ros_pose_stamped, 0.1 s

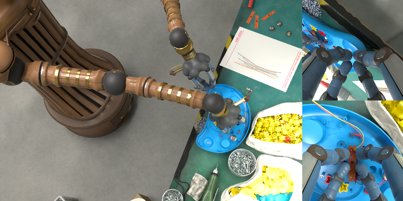R 1002 -39 788, 27 17 -95, 7 -99 -16, 23, tips 0 -21 179, 22 0 179, 0 21 179, -21 0 179. L 856 71 820, 56 -25 -79, -79 13 -60, 10, tips 0 15 179, 15 0 179, 0 -15 179, -15 0 179. Camera 1021 -472 2180, -26 26 -93, 91 39 -15
right_pose: {position: {x: 1.0021, y: -0.0386, z: 0.7877}, orientation: {x: -0.987, y: -0.021, z: -0.139, w: 0.083}}
right_gripper: {position: 0.0227}
right_thumb: {thumb_x: 0.0000, thumb_y: -0.0211, thumb_z: 0.1790}
right_index: {index_x: 0.0215, index_y: 0.0002, index_z: 0.1791}
right_middle: {middle_x: 0.0001, middle_y: 0.0213, middle_z: 0.1786}
right_ring: {ring_x: -0.0209, ring_y: -0.0001, ring_z: 0.1785}
left_pose: {position: {x: 0.8555, y: 0.0713, z: 0.8202}, orientation: {x: -0.593, y: 0.737, z: -0.287, w: 0.150}}
left_gripper: {position: 0.0099}
left_thumb: {thumb_x: 0.0000, thumb_y: 0.0148, thumb_z: 0.1791}
left_index: {index_x: 0.0149, index_y: 0.0004, index_z: 0.1785}
left_middle: {middle_x: 0.0000, middle_y: -0.0147, middle_z: 0.1788}
left_ring: {ring_x: -0.0148, ring_y: -0.0001, ring_z: 0.1789}

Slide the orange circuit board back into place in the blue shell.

right_pose: {position: {x: 1.0023, y: -0.0386, z: 0.7874}, orientation: {x: -0.987, y: -0.021, z: -0.139, w: 0.083}}
right_gripper: {position: 0.0161}
right_thumb: {thumb_x: 0.0000, thumb_y: -0.0161, thumb_z: 0.1790}
right_index: {index_x: 0.0165, index_y: 0.0002, index_z: 0.1790}
right_middle: {middle_x: 0.0001, middle_y: 0.0164, middle_z: 0.1786}
right_ring: {ring_x: -0.0169, ring_y: 0.0000, ring_z: 0.1786}
left_pose: {position: {x: 0.8556, y: 0.0712, z: 0.8202}, orientation: {x: -0.593, y: 0.737, z: -0.287, w: 0.150}}
left_gripper: {position: 0.0097}
left_thumb: {thumb_x: 0.0000, thumb_y: 0.0147, thumb_z: 0.1790}
left_index: {index_x: 0.0152, index_y: 0.0004, index_z: 0.1787}
left_middle: {middle_x: 0.0000, middle_y: -0.0147, middle_z: 0.1792}
left_ring: {ring_x: -0.0155, ring_y: 0.0003, ring_z: 0.1793}
